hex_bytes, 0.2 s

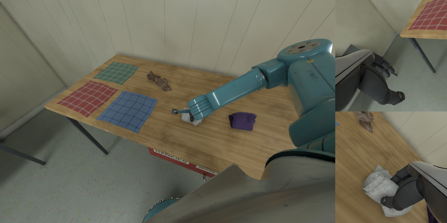R 126 484 370, 1 100 2, 30 -2 95, 19, tips 15 29 125, 21 63 125, 4 63 125. L -537 362 124, 1 100 0, 71 -1 -70, 50, tips 15 -14 124, 21 -79 125, 4 -79 125. Base. Head -28 50. Camera 1314, 0 77 64, 100 0 0

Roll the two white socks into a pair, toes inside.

80579F7D390280A7EBF6D8008008008008008008008008008008008008008008007A4800800800800800800800800800800800800800800
